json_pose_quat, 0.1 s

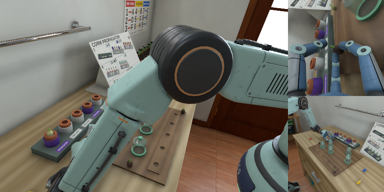R 558 74 40, 37 -88 -29, -11 26 -96, 27, tips 0 -30 147, 15 8 147, -17 9 148. Base. Camera 279 454 481, 26 -83 -49, -93 -35 11
{"arm": {"position": [0.558, 0.074, 0.040], "rotation": [0.118, -0.158, 0.786, -0.586], "gripper": 0.027, "thumb": [0.000, -0.030, 0.147], "index": [0.015, 0.008, 0.147], "middle": [-0.017, 0.009, 0.148]}, "base": [0.000, 0.000, 0.000]}

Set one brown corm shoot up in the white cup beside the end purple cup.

{"arm": {"position": [0.558, 0.074, 0.036], "gripper": 0.023, "index": [0.012, 0.008, 0.146], "middle": [-0.013, 0.008, 0.147]}}
